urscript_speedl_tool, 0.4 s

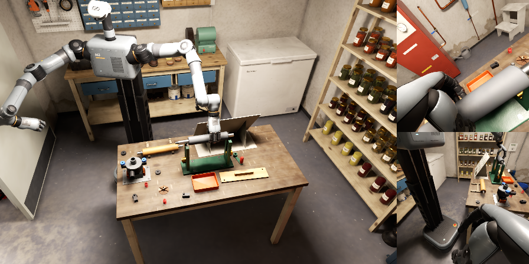R -935 1008 1177, -16 83 53, 99 14 8, 19, tips 17 22 123, 26 71 125, 6 44 75, -13 40 66. L 80 1038 1122, -8 99 14, -21 -15 97, 43, tips 16 -16 124, 26 -74 125, 6 -75 125, -15 -75 121. Base. Camera 1288, 1 66 75, 100 -1 0

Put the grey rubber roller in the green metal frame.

speedl(in_tool([0.000, 0.000, 0.000, 0.00, 0.00, 0.00]), a=5) # right
rq_move(204) # right
set_thumb([0.000, 0.000, 0.000]) # right
set_index([0.000, 0.000, 0.000]) # right
set_middle([0.000, 0.000, 0.000]) # right
set_ring([0.000, 0.000, 0.000]) # right
speedl(in_tool([-0.003, -0.004, 0.025, 0.01, 0.02, -0.02]), a=5) # left
rq_move(180) # left
set_thumb([0.000, 0.000, 0.000]) # left
set_index([0.000, 0.000, 0.000]) # left
set_middle([0.000, 0.000, 0.000]) # left
set_ring([0.000, 0.000, 0.000]) # left
set_base([0.000, 0.000, 0.000])
